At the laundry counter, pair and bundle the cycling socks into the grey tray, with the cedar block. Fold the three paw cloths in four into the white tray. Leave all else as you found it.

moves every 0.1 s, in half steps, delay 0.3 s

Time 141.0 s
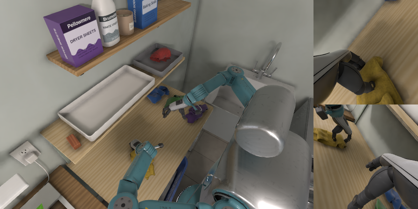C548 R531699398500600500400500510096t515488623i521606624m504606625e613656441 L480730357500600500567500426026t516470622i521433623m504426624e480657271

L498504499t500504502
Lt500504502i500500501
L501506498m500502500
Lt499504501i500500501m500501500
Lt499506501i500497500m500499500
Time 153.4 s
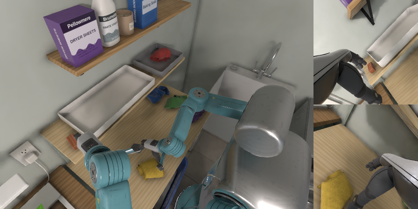C548 R499702341500600500423500564096t515488623i521606624m504606625e553653389 L454631309481597517572526436088t515505624i521401625m504402626e497631226

R499542483500516500500
R499540486502516501500
R499538489502512501500
R499536492500508500500
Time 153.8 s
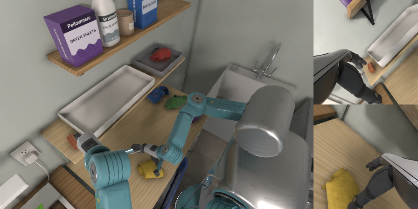C548 R499710338500600500430500572096t515488623i521606624m504606625e551657384 L454632309481597517572526436088t515505624i521401625m504402626e497631226

R500532494e502534488
R500530497500502500500e505542494
R501530498e505534497
R500530500
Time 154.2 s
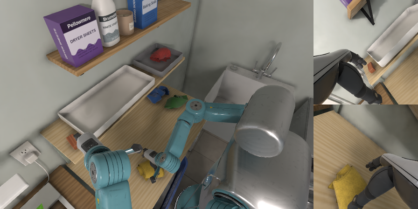C548 R498718335500600500438500578096t515488623i521606624m504606625e551662378 L454632309481597517572526436088t515505624i521401625m504402626e497631226

R500526500
R502522501e504522498
R502516501e506526500
R500510500e504520498
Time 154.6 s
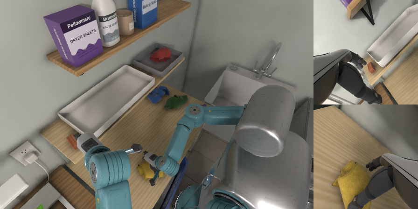C548 R499725335500600500438500579096t515488623i521606624m504606625e552669377 L454632309481597517572526436088t515505624i521401625m504402626e497631226

hold
hold
R500500500
hold
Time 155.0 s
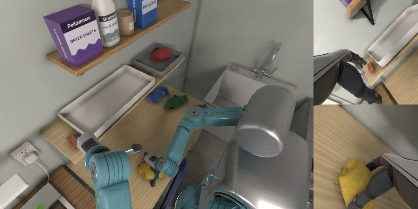C548 R499728335500600500438500579096t515488623i521606624m504606625e552673377 L454632309481597517572526436088t515505624i521401625m504402626e497631226

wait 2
R500502500
R500504500
R500506500
hold
R500502500
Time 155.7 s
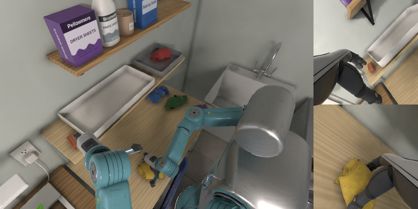C548 R499729335500600500438500579096t515488623i521606624m504606625e553673377 L454632309481597517572526436088t515505624i521401625m504402626e497631226

R500502500
R500504500
R500504500t500503501i500499500
Rt500508502i500496501m500498500
Rt500505501m500496500
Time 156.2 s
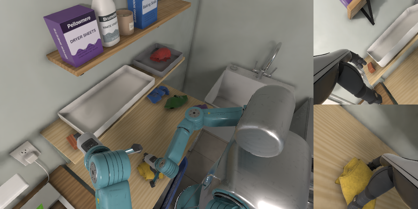C548 R499729335500600500438500579096t515487623i521606624m504606625e553674377 L454632309481597517572526436088t515505624i521401625m504402626e497631226

Ri500497501m500495500
R500502500t500503500i500495500m500495500
Rt500502500i500497500m500499500
R500502500t500514502i500492501m500496500
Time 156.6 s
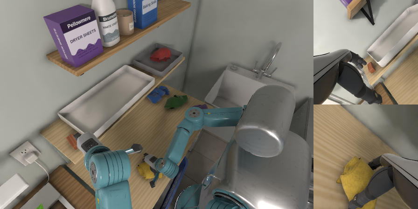C548 R499730335500600500438500579096t515493624i521603625m504604625e553674377 L454632309481597517572526436088t515505624i521401625m504402626e497631226

R499502502t500526502i500485502m500492501
R499504502t500523501m500492500
Rt500511500i500494500m500496500
Rt500500499m500498500
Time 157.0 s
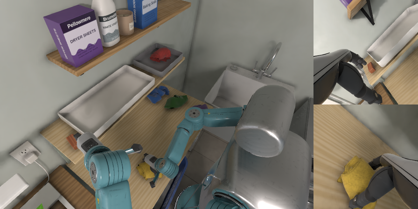C548 R499730335500600500438500579088t515496625i521597626m504600625e553674377 L454632309481597517572526436088t515505624i521401625m504402626e497631226

Rt500497499m500497500
R502502501t500497499i500500499
Ri500499499m500497500
R500502500m500497499
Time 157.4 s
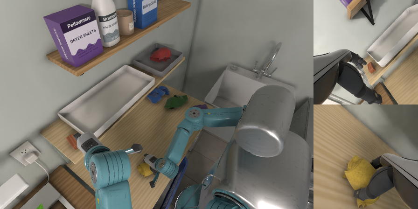C548 R499730335500600500438500579060t515515626i521586627m504593626e553674377 L454632309481597517572526436088t515505624i521401625m504402626e497631226

R498504499i500498500m500497500
hold
R501504498i500499500
Rm500499500
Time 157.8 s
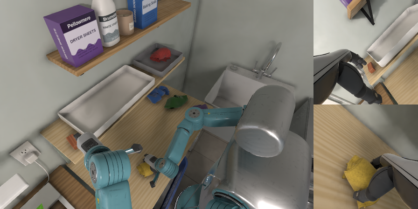C548 R499731335500600500438500579061t515512625i521586626m504589625e553674377 L454632309481597517572526436088t515505624i521401625m504402626e497631226

Rt500499500
Rt500498500
Rt500494500i500504500m500502500
Rt500489500i500508500m500506500
Rt500488500i500509500m500507500
R500504500t500490499m500507500
Rm500507500 L499500502
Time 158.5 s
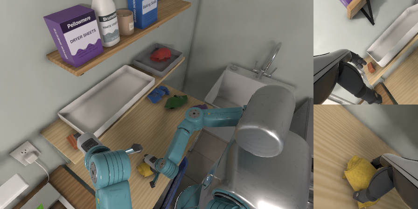C548 R499731335500600500438500579061t515511625i521586626m504588625e553674377 L454632309481597517572526436088t515505624i521401625m504402626e497631226

R499504502t501500500m500500501
Rt500507501i500496500m500496500
Rt500514501i500493500m500494500
Rt500516501i500491501m500493500
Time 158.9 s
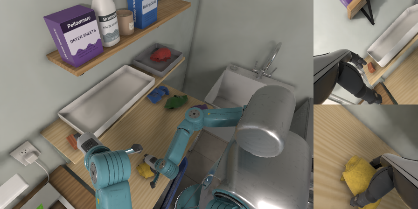C548 R499731335500600500438499579081t515498624i521595626m504593625e553674376 L454631309481597517572526436088t515505624i521401625m504402626e497631226

Rt501524499i499487500m500491500
Rt501522499i499487500m500491500
Rt502522496i500485498m500490499
Rt501514497i500487498m500489499
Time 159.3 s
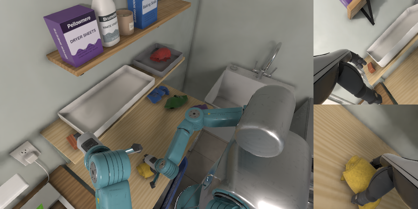C548 R499731335500600500438500579068t515505625i521589626m504588625e553674376 L454631309481597517572526436088t515505624i521401625m504402626e497631226

R500504500t500507498i500490498
R501502498t499495501i500499500m500500501
Rt499484502i500508501m500508501
Rt499482502i500511501m500510501
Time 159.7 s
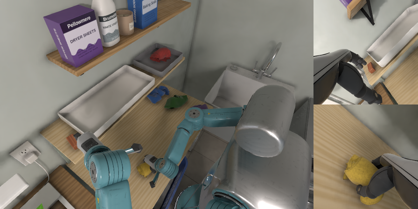C548 R498731335500600500438499579032t516529623i521575625m504576624e553674377 L454632309481597517572526436088t515505624i521401625m504402626e497631226

Rt500483501i500511501m500509501
Rt500487500i501508500m500504500
Rt500490500
Rt500498500
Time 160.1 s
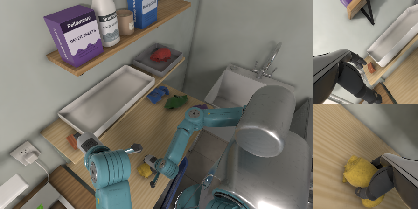C548 R499731335500600500438500579046t515518624i521579625m504580625e553674377 L454631309481597517572526436088t515505624i521401625m504402626e497631226

Rt500502500i500501500
Rt501513500i499493500m500497500
Rt501526497i499485499m500493499
R499504502t502536493i499477497m500489498
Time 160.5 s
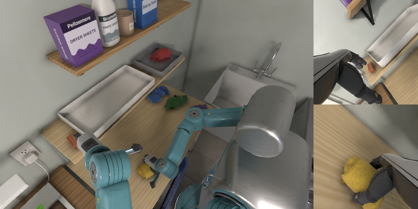C548 R499731335500600500438500579064t515506624i522586625m504583625e553674376 L454631309481597517572526436088t515505624i521401625m504402626e497631226

Rt502533491i500478496m500487498
Rt501517495i500485497m500489499
Rt501506499i500492499
Rt500494503i500501501m500501501
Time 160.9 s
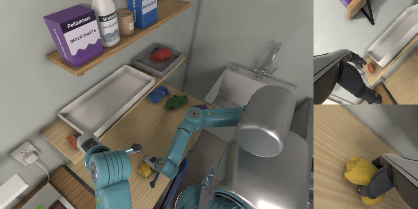C548 R498731335500600500438500579023t516534621i520569624m504574623e553674376 L454632309481597517572526436088t515505624i521401625m504402626e497631226

Rt499484504i500508502m500507502
Rt499481504i500511502m500508502
Rt499483503i500512502m500506502
Rt499488501i500510501m500505501
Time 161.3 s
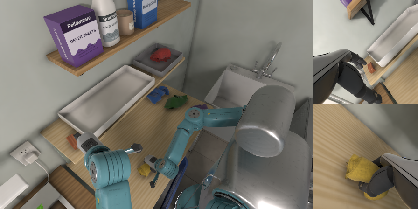C548 R499731335500600500438500579015t516536621i521564623m504568624e553675376 L454631309481597517572526436088t515505624i521401625m504402626e497631226

Rt500494500i501508501
Rt500498500i501506501
Rt500503500i500502500m500501500
Rt501511499i500495500m500497500
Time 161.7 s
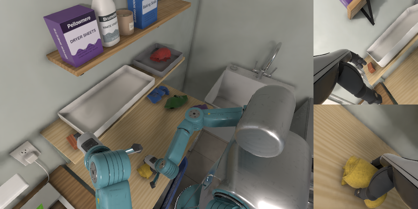C548 R499731335500600500438500579043t515517624i521575625m504574625e553674376 L454631309481597517572526436088t515505624i521401625m504402626e497631226

Rt501521496i499488498m500493499
Rt503530492i499482496m500490497
Rt503529490i499480495m500489497
Rt502517494
R500502500t500507499i500493499m500496500
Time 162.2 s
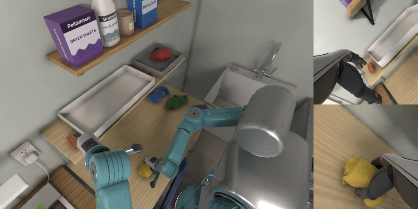C548 R499731335500600500438500579033t515525623i521573625m504573625e553674376 L454631309481597517572526436088t515505624i521401625m504402626e497631226

Rt500501501i500496500m500498501
R500504500t500498501i500498500m500499501
Rt500498502i500499501
Rt500498502m500500501
R501504498t499496501i501502501m500501501
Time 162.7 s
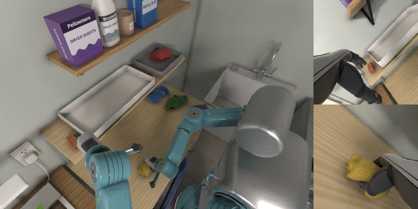C548 R499732335500600500438500579008t516540621i520562623m504564623e553675376 L454631309481597517572526436088t515505624i521401625m504402626e497631226

Rt499494502i501504501m500502501
R500504500t500499501i501501501m500500501
Rt500505499i500498500m500499500
Ri500496499m500498499
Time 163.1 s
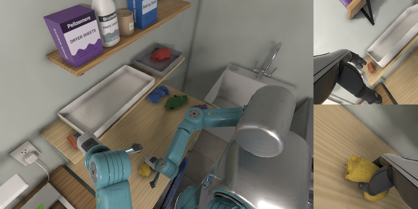C548 R499731335499600500438499579013t516535623i521562624m504564625e553674376 L454631309481597517572526436088t515505624i521401625m504402626e497631226

R500504500t501511497i499493498m500496499
Rt502516494i499489496m500494498
Rt502523490i499484494m500492497
Rt503526487i499481493m500491496
hold
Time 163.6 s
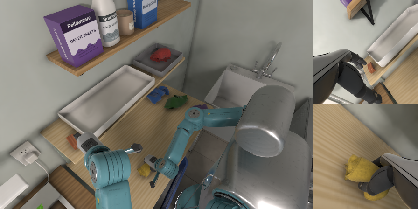C548 R498731335500600500438499579010t516538623i521562624m504563624e553674377 L454632309481597517572526436088t515505624i521401625m504402626e497631226

R500504500t503525487
hold
R502504501t503524488i501482493
Rt504526487i501481493m501491497
hold
Ri499481492
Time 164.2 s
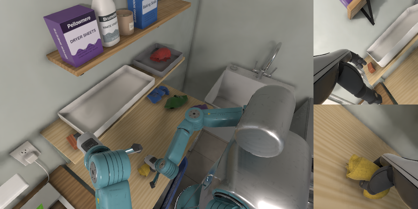C548 R498731335499600500438500579004t516542622i519560624m504560624e553674376 L454631309481597517572526436088t515505624i521401625m504402626e497631226

Rt503527486i499480492m500490496
hold
R500502500
hold
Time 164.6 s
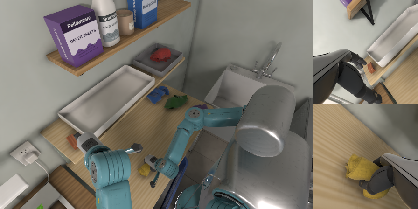C548 R499731335499600500438499579004t516541622i520560624m504560624e553674377 L454631309481597517572526436088t515505624i521401625m504402626e497631226

R498504499
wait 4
R500500500
R500494503
R500484506500498500500
R502474507500496500500
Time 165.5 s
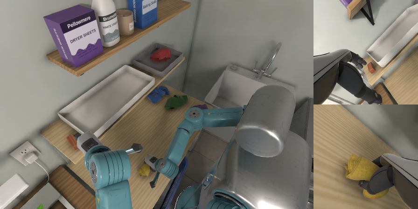C548 R499731335500600500438499579004t517541622i524559624m504560624e553674376 L454631309481597517572526436088t515505624i521401625m504402626e497631226

R504468508500494500500
R504460511500494500500
R502454513498494499500t502528486
R504450514500494497500
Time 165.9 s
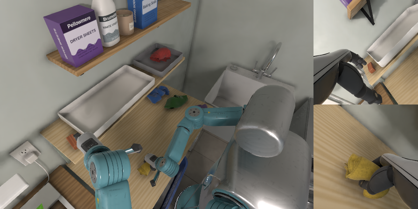C548 R499728336500600500437500578004t517541622i524559624m504560624e553673378 L454631309481597517572526436088t515505624i521401625m504402626e497631226

R506448518501494498500
R506448521502492501500m501490496 L499500502
R508448525502492501500e504454535 L497500503
R512448529502494501500e507444538 L493502505t500498500i500502500m500502500
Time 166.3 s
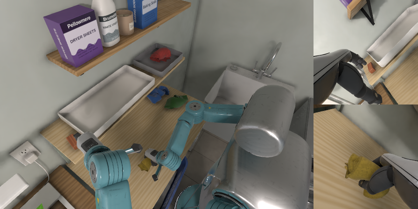C548 R500719338500600500434500575004t517541622i524559624m504560624e552667383 L454631309481597517572526436088t515505624i521401625m504402626e497631226

R514448536502494501500e512442542 L490502505498502499500t500495501m500501500
R518448541503494503500e518438544 L491500508t500498500m500501500
R521450547505494504500e522446548 L489502509498500499500t500496501i500502501m500501500
R523448551505494504500e530442552 L488502508498500499500t500501500i500501500
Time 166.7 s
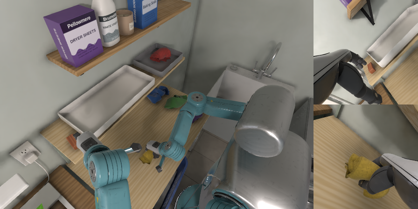C548 R502707344499600501430499571004t518541622i524559624m504560624e553658390 L453632310481597517572526436087t515504624i521402626m504402626e497631227

R523450551505494504500e535432548 L487502510
R523448551503494505500e542424543 L487500510498502499500i500499499
R524448552505494504500e545442546 L487502510
R523448553505496504500e543460545 L487502510498500499500
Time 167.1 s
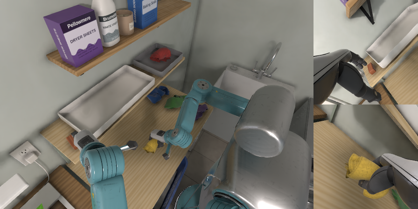C548 R506696354496600503427495568004t518541622i524559624m504560625e558645401 L451632311482597516572524435082t515501625i521405626m504403626e496630229

R521450552505496504500 L487504510498500499500
R523448551505494504500 L487504510498500499500
R524448552505494504500 L487502510498502499500
R524448552505494507500m500489495 L487500510498502499500
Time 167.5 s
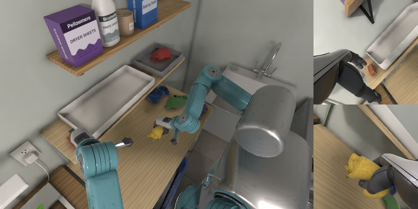C548 R511685365492599506425490565003t518542622i524559624m504560625e568633410 L448632313483597515572523434083t515502625i521404625m504404626e495629232

R521450552505494507500 L487502510498500499500
R521450552505494504500 L487502510498500499500
R524448552505494504500 L487502510
R524448552505494504500 L487502510498502499500
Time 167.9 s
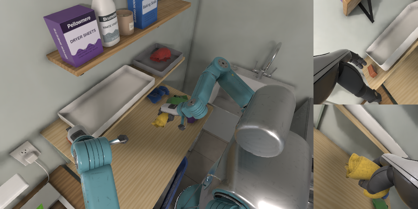C548 R516674376487599509423484561003t518542622i524560624m504560625e579628420 L445633315485598514571521433083t515502625i521404625m504404626e493628234

R521448552506496505500 L487502510497500497500
R521450552505496507500 L485502511497500497500
R520450554505496507500 L482504511
R519450555505496507500 L480506514497502497500
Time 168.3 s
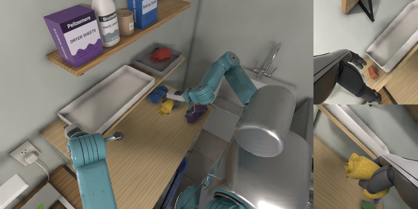C548 R521662388483598512421480557003t518542622i524560624m504560624e592625427 L442633317486598513571519432083t515502625i521404625m504404626e492627237

R516450555506498508500 L477508515
R515452557508498509500i496480491 L476508516495500496500
R515452557508498509500 L474508518495500496500
R513452559507500511500 L475510520495502496500e495486537
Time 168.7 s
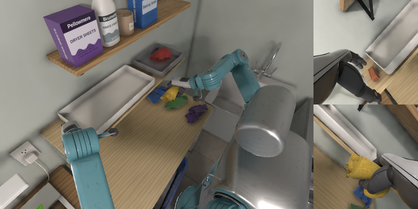C548 R525651400478596515420474554003t518542622i524560624m504560624e604624432 L438634320488599511571516431084t515502625i521404625m504404626e491626242

R512454557507500511500i498479491 L472510521495502496500
R510454559507500511500 L472508518495500496500
R506456558507500511500 L474512518495500496500
R500462558508500509500 L476514516495500496500
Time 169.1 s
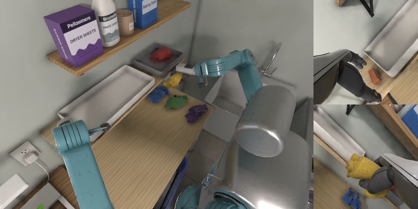C548 R528641412471594519422465552003t517542622i521560624m504560624e615626435 L433636324492599508571512430084t515502625i521404625m504404626e489624249

R490470558506500508500 L480516514497500497500
R482478555505500507500 L482518511497500497500
R472488555505500507500 L487522510497500497500
R463494555 L492524506497500497500
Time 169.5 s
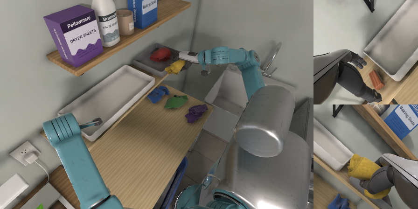C548 R529631425464590524425457550002t515542622i516560624m503559624e622628437 L427639327495600504571507430084t515502625i521404625m504404626e488623258

R453500555502500504500 L495526503497500497500
R449504554 L496528502
R452506551503500503500 L496526502498500499500
R458506546 L497522500498500499500
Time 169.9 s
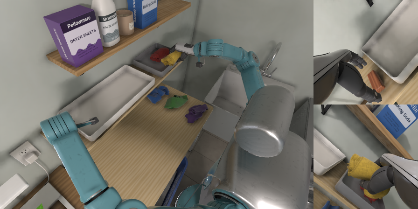C548 R523628437461588526426453549002t515542622i516560624m503559624e621630438 L425643329497600502571503430084t515502625i521404625m504404626e487625262

R466504537502500504500 L499518502498500499500
R473504529 L499516502498500499500
R480502520 L499510502498500499500
R487502512 L500506500
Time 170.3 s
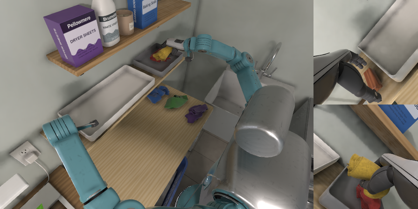C548 R513629448460588527427452548002t515542622i516560624m503559624e614631437 L424649330499600501571501429084t515502625i521404625m504404626e486627262

R493500505 L500502500
R499500502
L500500500
hold
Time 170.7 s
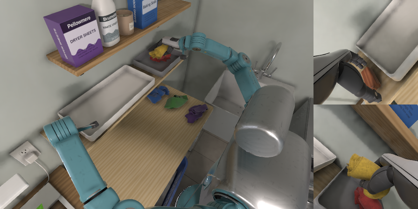C548 R508630453459587527427451548002t515542622i516560624m503559624e611632437 L424651330500600500571500429084t515502625i521404625m504404626e485628262

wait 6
R495500503500502500500
R489504507
R481508510498502499500
R474512518500504497500
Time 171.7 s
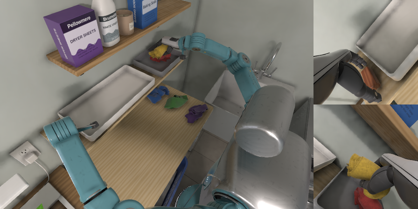C548 R508630454459587527428451548002t515542622i516560624m503559624e611632437 L424651330500600500571500429084t515502625i521404625m504404626e485628262

R468514520498506496500
R462518523497506497500
R461520522497506497500
R463520521498506496500
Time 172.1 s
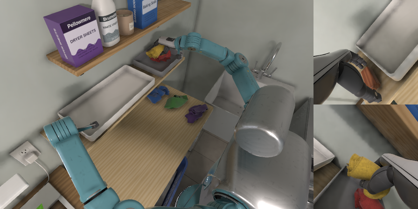C548 R503632457461588528428452550002t515542622i516560624m503559624e607632436 L424651330500600500571500429084t515502625i521404625m504404626e485628262

R468520520498506496500
R474524515497506495500
R481528510495504493500
R485530508494504492500
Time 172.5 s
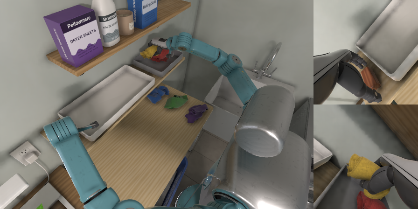C548 R495636461465590527429456555002t515542622i516560624m503559624e598632433 L424651330500600500571500429084t515502625i521404625m504404626e485628262

R489530507494504492500
R492528504494504492500
R495526503494502492500
R496524502495502493500
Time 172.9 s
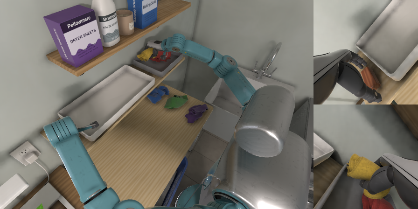C548 R491642463471593524428463559002t515542622i516560624m503559624e591633430 L424651330500600500571500429084t515502625i521404625m504404626e485628262

R497522503494500495500
R499518502495500496500
R499510502497500497500
R499506502
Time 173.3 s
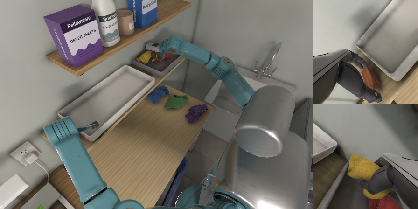C548 R490648464477595520427469561002t515542622i516560624m503559624e588634429 L424651330500600500571500429084t515502625i521404625m504404626e485628262

R500502500498500499500
R500502500
hold
hold
